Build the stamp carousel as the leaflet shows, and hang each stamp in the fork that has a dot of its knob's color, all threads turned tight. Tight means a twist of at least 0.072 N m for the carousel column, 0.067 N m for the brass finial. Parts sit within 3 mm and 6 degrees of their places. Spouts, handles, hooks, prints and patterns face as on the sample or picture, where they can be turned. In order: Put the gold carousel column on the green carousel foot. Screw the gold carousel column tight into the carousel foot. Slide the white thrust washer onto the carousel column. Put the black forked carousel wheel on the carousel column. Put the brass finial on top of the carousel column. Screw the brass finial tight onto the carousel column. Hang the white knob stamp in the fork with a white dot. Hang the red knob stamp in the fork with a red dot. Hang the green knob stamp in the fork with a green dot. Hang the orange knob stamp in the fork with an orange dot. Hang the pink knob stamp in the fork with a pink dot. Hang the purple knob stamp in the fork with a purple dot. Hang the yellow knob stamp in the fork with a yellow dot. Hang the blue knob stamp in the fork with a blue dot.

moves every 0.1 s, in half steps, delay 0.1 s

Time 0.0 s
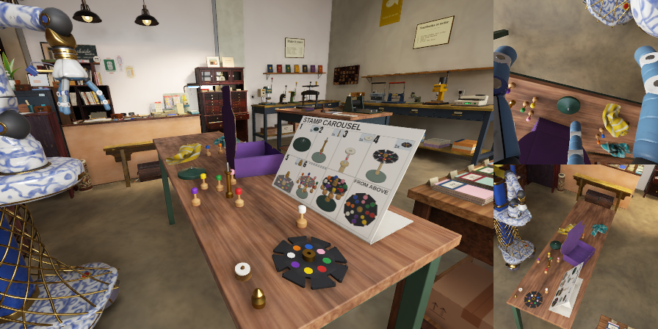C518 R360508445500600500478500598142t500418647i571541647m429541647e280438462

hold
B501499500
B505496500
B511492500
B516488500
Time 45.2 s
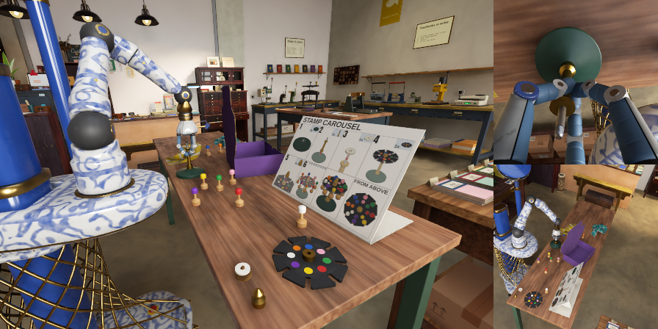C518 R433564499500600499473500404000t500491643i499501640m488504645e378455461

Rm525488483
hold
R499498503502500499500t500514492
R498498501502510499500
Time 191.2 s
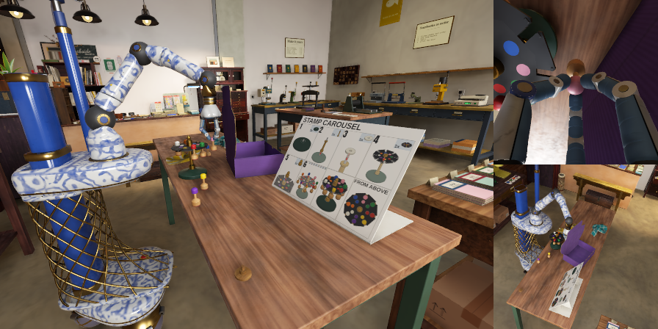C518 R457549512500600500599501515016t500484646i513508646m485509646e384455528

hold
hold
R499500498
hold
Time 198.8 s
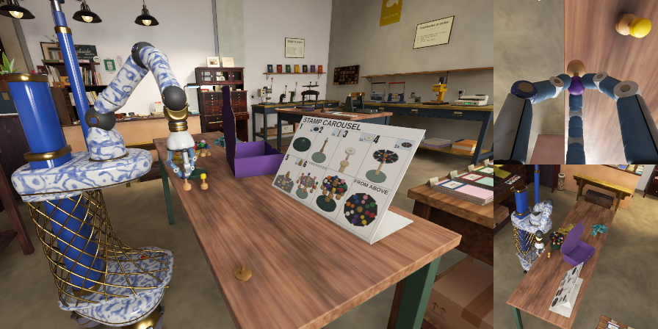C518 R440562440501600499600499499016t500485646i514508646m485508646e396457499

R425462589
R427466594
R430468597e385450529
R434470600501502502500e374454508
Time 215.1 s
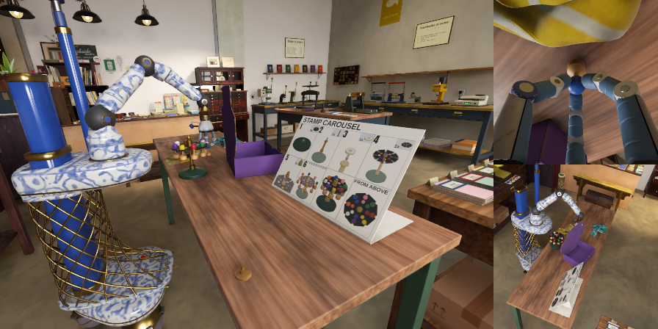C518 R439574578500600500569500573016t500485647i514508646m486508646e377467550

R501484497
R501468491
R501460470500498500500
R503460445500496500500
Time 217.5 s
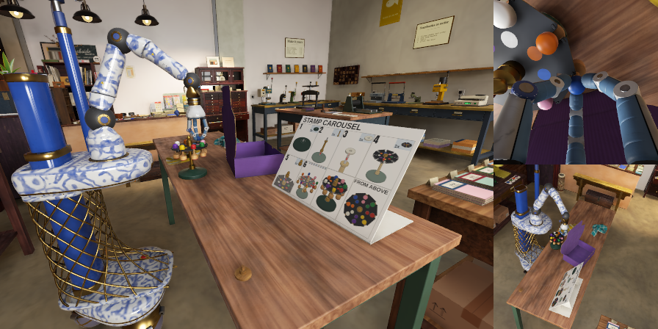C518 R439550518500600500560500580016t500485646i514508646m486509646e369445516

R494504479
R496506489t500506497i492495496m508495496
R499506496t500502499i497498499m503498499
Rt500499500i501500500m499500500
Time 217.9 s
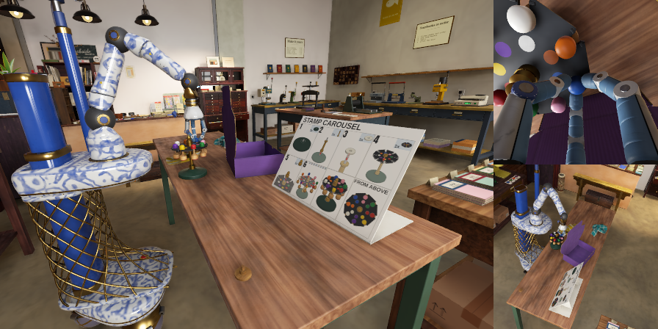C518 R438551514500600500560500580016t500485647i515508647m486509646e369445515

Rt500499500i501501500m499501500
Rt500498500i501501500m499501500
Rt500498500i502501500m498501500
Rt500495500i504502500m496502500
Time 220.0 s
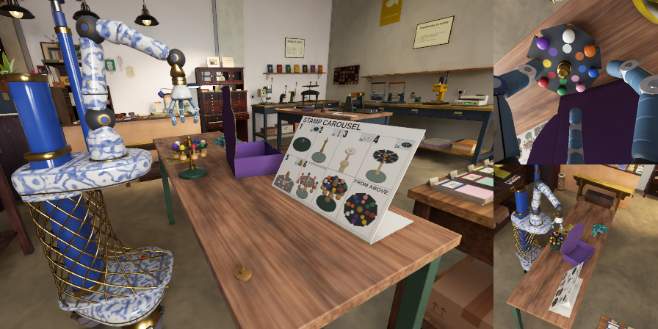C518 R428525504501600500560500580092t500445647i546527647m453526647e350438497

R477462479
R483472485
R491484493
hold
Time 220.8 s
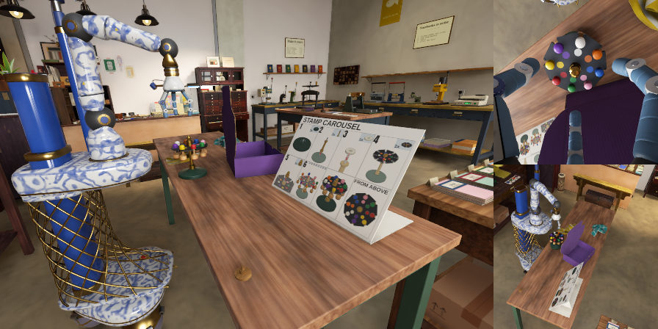C518 R424519501500600500560500580096t500444647i549528646m452527647e345438491

hold
hold
hold
hold
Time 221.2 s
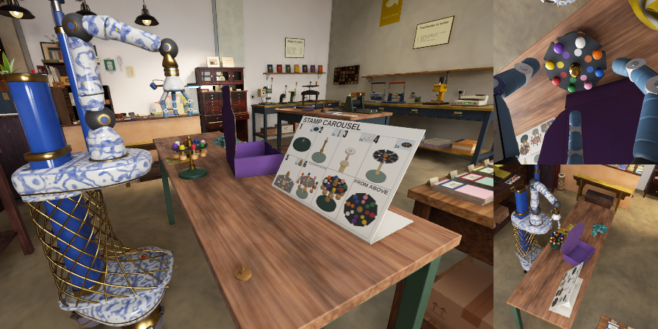C518 R424519501500600500560500580096t500444647i549528646m452527647e345438491

hold
hold
hold
hold
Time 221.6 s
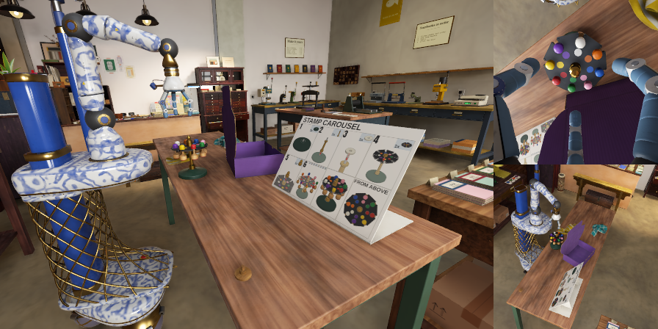C518 R424519501500600500560500580096t500444647i549528646m452527647e345438491

done
